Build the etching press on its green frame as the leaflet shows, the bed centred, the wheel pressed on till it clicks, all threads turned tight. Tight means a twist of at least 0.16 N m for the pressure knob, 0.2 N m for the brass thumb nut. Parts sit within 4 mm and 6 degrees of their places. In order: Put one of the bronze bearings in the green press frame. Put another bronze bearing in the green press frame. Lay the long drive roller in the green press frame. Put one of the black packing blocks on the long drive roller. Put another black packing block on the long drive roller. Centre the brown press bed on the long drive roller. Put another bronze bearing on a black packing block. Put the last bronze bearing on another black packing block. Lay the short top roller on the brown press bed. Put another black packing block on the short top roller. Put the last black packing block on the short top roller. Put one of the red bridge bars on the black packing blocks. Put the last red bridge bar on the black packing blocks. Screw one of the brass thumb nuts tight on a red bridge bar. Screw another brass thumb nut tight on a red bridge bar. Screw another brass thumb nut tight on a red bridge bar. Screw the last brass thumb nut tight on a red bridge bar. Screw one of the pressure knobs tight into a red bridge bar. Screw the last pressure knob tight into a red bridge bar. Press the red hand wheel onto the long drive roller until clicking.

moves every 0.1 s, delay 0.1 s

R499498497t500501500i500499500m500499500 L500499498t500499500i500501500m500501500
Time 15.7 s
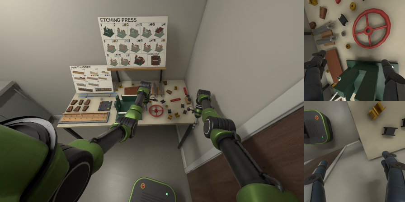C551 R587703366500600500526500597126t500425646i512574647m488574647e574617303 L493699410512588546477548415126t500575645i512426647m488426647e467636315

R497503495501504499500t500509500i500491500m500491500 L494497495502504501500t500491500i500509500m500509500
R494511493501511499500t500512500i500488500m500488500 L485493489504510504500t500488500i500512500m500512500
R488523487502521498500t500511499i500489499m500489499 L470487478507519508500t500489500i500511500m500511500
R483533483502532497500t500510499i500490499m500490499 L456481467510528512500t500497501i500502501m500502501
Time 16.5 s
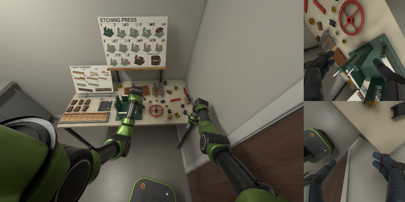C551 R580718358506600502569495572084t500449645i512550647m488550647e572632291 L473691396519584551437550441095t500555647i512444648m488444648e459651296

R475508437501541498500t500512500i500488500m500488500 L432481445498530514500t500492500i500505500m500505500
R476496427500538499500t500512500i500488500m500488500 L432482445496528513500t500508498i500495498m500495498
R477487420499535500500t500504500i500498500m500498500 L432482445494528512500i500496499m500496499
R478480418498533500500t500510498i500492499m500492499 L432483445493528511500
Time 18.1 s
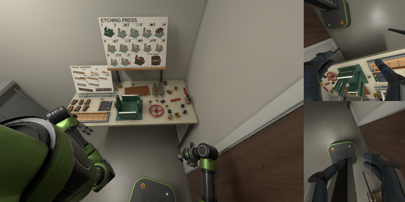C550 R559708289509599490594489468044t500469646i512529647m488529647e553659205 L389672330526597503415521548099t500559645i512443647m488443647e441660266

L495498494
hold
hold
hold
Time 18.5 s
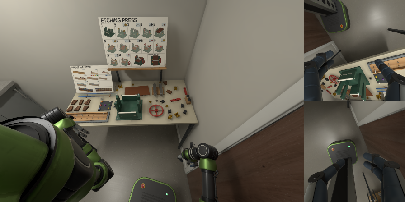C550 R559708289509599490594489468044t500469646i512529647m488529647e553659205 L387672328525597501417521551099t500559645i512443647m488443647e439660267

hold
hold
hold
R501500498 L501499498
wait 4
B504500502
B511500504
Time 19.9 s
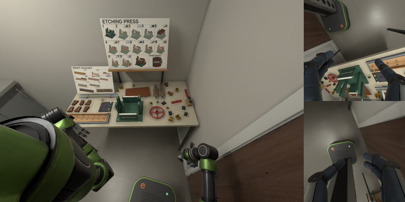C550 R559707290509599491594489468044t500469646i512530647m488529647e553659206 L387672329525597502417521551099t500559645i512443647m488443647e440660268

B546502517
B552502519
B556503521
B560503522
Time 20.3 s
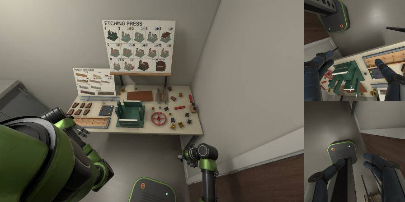C550 R559708289509599490594489468044t500469646i512530647m488529647e553659205 L387672328525597502417521551099t500559645i512443647m488443647e440660267

B563503523
B565504524
B566504524
B566504524
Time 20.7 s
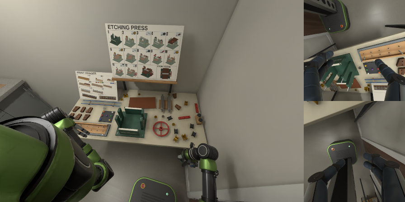C550 R559708289509599490594489468044t500469646i512530647m488529647e553659205 L387672328525597502417521551099t500559645i512443647m488443647e439660267

B565503524
B563503524
B560503523
B557503521
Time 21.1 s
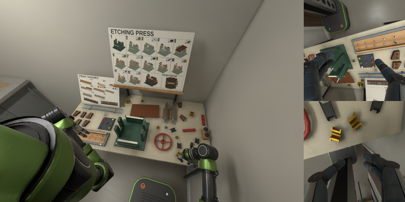C550 R559708289509599490594489468044t500469646i512530647m488529647e553658204 L387672328525597501417521551099t500559645i512443647m488443647e439660266

B552503519
B547502518
B542502516
B536502513
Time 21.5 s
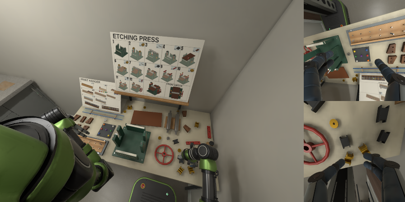C551 R558708288509599490594489468044t500469646i512530647m488529647e553658203 L387672327525597501417521551099t500559645i512443647m488443647e439660265

B528501510
B520501508
B513500505
hold
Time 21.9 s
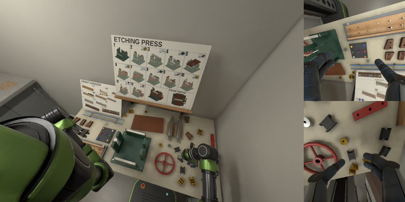C551 R558708288509599490594489468044t500469646i512530647m488529647e553658203 L387672327525597501417521551099t500559645i512443647m488443647e439660265

hold
hold
R497502488500506499500 B500500500
R492505477500514498500
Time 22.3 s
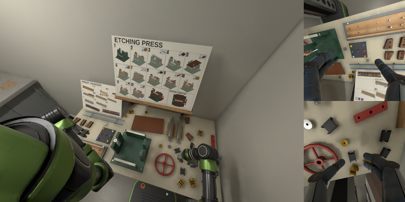C550 R559708289509599490594489468044t500469646i512530647m488529647e553658204 L387672328525597502417521551099t500559645i512443647m488443647e439660267

R484510459501525496500
R479513445502532495500
R477515439502534494500
R480516443502531495500
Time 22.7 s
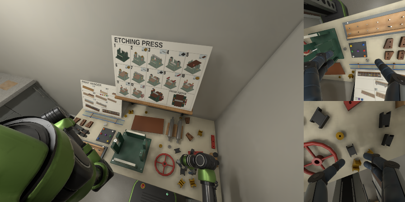C551 R554710278510599488584485448044t500469646i512530647m488530647e553654189 L387672328525597501417521551099t500559645i512443647m488443647e439660266

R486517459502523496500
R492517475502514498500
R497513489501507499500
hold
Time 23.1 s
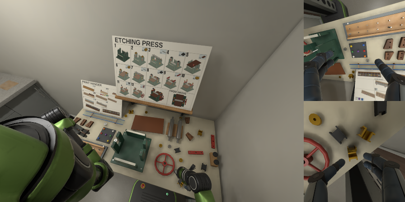C550 R549716264511598487565483426044t500469646i512530647m488530647e564645174 L387672328525597502417521551099t500559645i512443647m488443647e439660268

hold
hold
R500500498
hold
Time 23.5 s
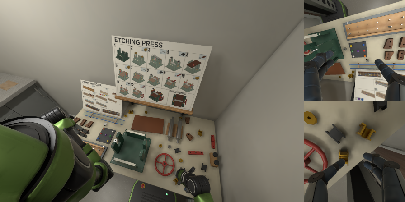C550 R548718262511598487563483424044t500469646i512530647m488530647e565644172 L387672328525597501417521551099t500559645i512443647m488443647e439660267

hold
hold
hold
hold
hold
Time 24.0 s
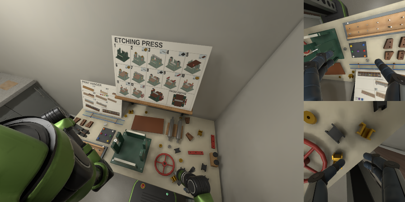C550 R548718262511598487563483424044t500469646i512530647m488530647e566644172 L387672328525597501417521551099t500559645i512443647m488443647e439660267

R500500500
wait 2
R501492500500499500500t500493500i500507500m500507500
R500485500500498501500
R499483501500493502500
R497487502500488503500
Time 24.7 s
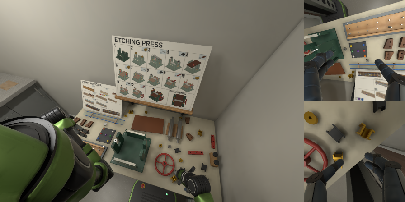C550 R548716262511598487564483425053t500464646i512534647m488534647e565644172 L387672328525597501417521551099t500559645i512443647m488443647e439660267

R496494502500482504500
R495499503500478504500i500501500
R495502503500478504500m500501500
R496502503500482504500
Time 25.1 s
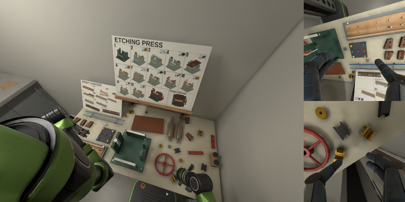C550 R547713263510599489576485437057t500462646i512536647m488536647e562644173 L387672328525597501417521551099t500559645i512443647m488443647e439660267

R498502502500489503500
R499501500
hold
hold
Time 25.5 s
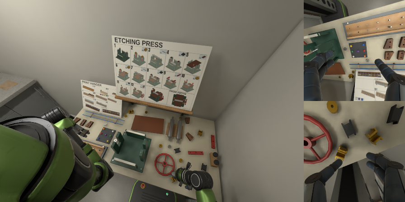C550 R546714264508599490586488450057t500462646i512537647m488537647e559646175 L387672328525597501417521551099t500559645i512443647m488443647e439660267

hold
R501495500e501495500 L501494499e500495500
R501486500e501487500 L501486499e500486500
R500477500e501478500 L500477499e500478500
R500473499e501473500 L500472499e500473500
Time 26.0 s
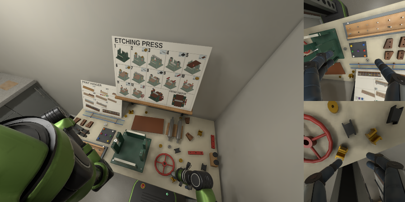C550 R546713264508599490586488450057t500462646i512537647m488537647e559646175 L387672328525597501417521551099t500559645i512443647m488443647e439660267

R500474499e501473500 L500473499e500473500
R501481499e500479500 L501480499e500479500
hold
hold
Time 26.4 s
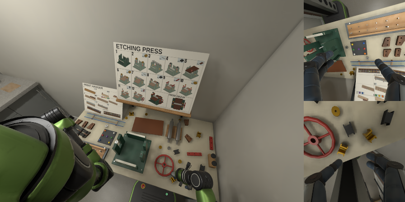C550 R546713264508599490586488450057t500462646i512537647m488537647e559646175 L387672328525597502417521551099t500559645i512443647m488443647e439660267

hold
hold
R499501500500494501500
R497503501500487502500
R495506503501477504500
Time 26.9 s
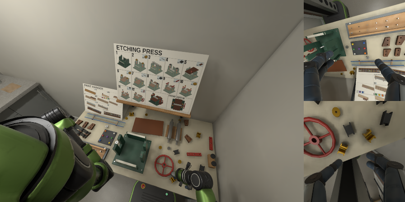C550 R546714264508599490586488451057t500462646i512537647m488537647e559646175 L387672328525597501417521551099t500559645i512443647m488443647e439660267

R493509504501469505500
R491511505501462506500
R490512506502459506500
R490513506502457506500
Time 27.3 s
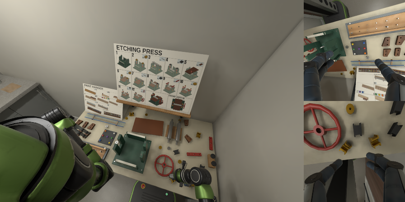C550 R544716265506600494598492479057t500462646i512537647m488537647e558649180 L387672328525597501417521551099t500559645i512443647m488443647e439660267

R490513506502458505500
R490513505502461505500
R491514504502466504500
R494515503502475503500
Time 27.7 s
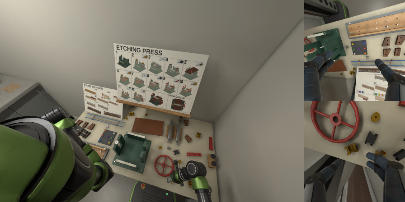C550 R540721268503600498596498526057t500462646i512537647m488537647e559653188 L387672328525597501417521551099t500559645i512443647m488443647e439660267

R496516502501483502500
R499512501501491501500
hold
hold
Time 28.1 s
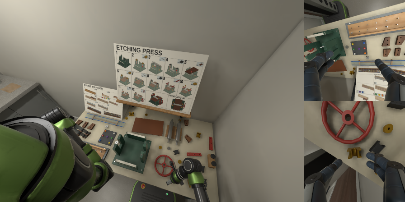C550 R538726269500600500588500548057t500462646i512537647m488537647e560655192 L387672328525597501417521551099t500559645i512443647m488443647e439660266

hold
hold
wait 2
R500508499500501500500
R501516499
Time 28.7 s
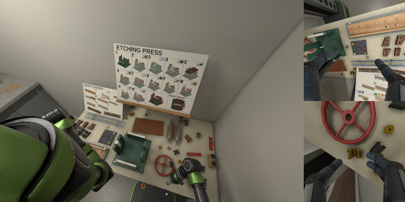C550 R538726269500600501587500549057t500462646i512537647m488537647e560655192 L387672328525597501417521551099t500559645i512443647m488443647e439660267

R501525499499502500500
R501528499
R501526499500501500500
R500521499
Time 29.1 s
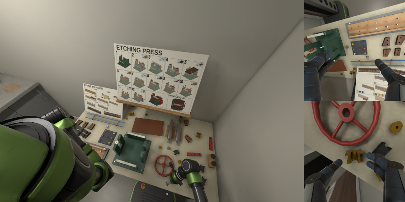C550 R539734269500600500588500548057t500462646i512537647m488537647e560655194 L387672328525597501417521551099t500559645i512443647m488443647e439660267

R500513499
hold
hold
hold
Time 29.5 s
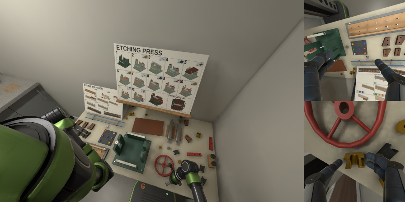C550 R538738269500600500588500548057t500462646i512537647m488537647e560656195 L387672328525597501417521551099t500559645i512443647m488443647e439660266

hold
Rt500509500i500491500m500491500
R501500500500501500500t500512500i500488500m500488500
Rt500512500i500488500m500488500
R501500499500500500500t500502499i500498499m500498499
R500500499500500500500t500507498i500495499m500495499
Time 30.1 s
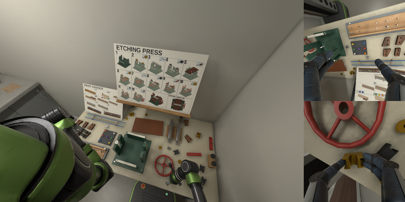C550 R539739269500600500588500547037t500472646i512527647m488527647e560656195 L387672328525597501417521551099t500559645i512443647m488443647e439660266

Rt500512496i500491497m500491497
Rt500513496i500489497m500489497
R501499499
R503497494t500512497
R506496490500499500500
R507498486 L500499499
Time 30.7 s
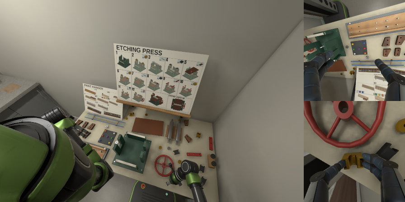C550 R539738268500600500588500547034t500475645i512526646m488526646e560656195 L387672328525597501417521551099t500559645i512443647m488443647e439660266

R507501486
R505501490
R503501494
hold
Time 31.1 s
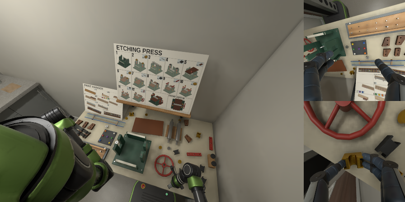C550 R541739264500600500588500548034t500475645i512526646m488526646e559655192 L387672328525597501417521551099t500559645i512443647m488443647e439660267

hold
hold
R501499499500501500500t500509497i500492498m500492498
R501497499t500503499i500497499m500497499
R501487499t500499500i500501500m500501500
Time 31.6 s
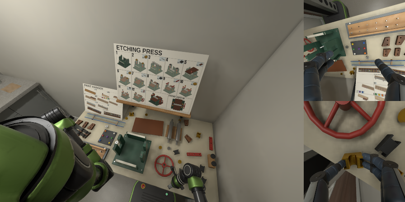C550 R541739264500600500588500548034t500474645i512526646m488526646e559654191 L387672328525597501417521551099t500559645i512443647m488443647e439660267

R500475499501499500500t500498500i500502500m500502500
R501468499501496500500t500497500i500503500m500503500
R501469499502491500500t500496500i500504500m500504500
R502479499504483501500t500491500i500509500m500509500
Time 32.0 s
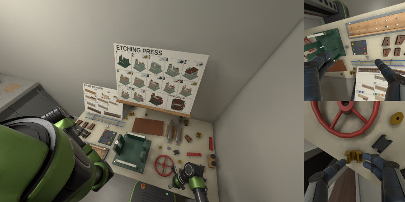C550 R541731264500600501587500549040t500471645i512528646m488528646e559654189 L387672328525597501417521551099t500559645i512443647m488443647e439660267

R502491499506475501500t500492500
R503500499508466500500
R502505498510460499500t500497500
R501505497512456497500
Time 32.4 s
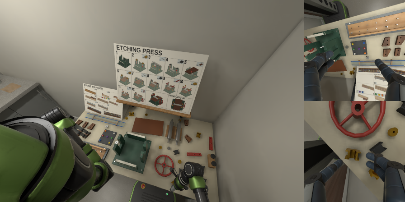C550 R542728264499600508569495572056t500463645i512536646m488536646e560653188 L387672328525597501417521551099t500559645i512443647m488443647e439660267

R500504495512455496500
R500502496512454495500
R500500497511454494500
R500499497510454492500
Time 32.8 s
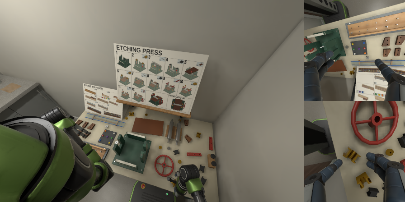C550 R542729264496598520525482595057t500462645i512536646m488537646e565652187 L387672328525597501417521551099t500559645i512443647m488443647e439660267

R501498498510455491500
R501495499507458490500
R500494500504463490500
R499497501501472491500
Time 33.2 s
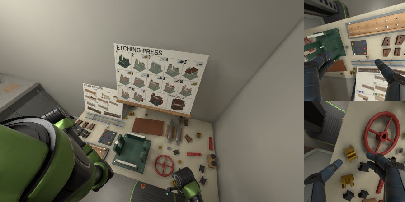C550 R542728263493596527474472593057t500462645i512536646m488537646e574651187 L387672328525597501417521551099t500559645i512443647m488443647e439660267

R499502501499481494500
R499503501499490496500
hold
hold
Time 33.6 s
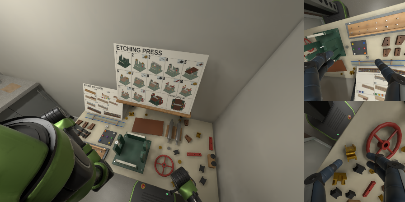C550 R541728264494597525453475585057t500462645i512536646m488537646e577652191 L387672328525597501417521551099t500559645i512443647m488443647e439660267

R500500499
hold
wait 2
R500507499496500501500t500505500i500495500m500495500
R499515499492500502500
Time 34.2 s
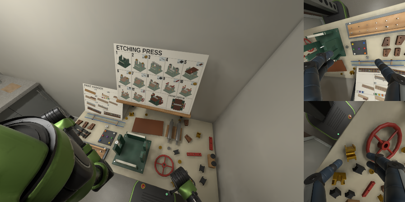C550 R541729264495597525453475585057t500462645i512536646m488536646e578652191 L387672328525597501417521551099t500559645i512443647m488443647e439660267

R498524499491500503500t500505500m500495500
R499528499493500502500t500502500i500499500m500499500
R499526499t500509499i500493499m500493499
R500521499498500501500t500504500i500497500m500497500
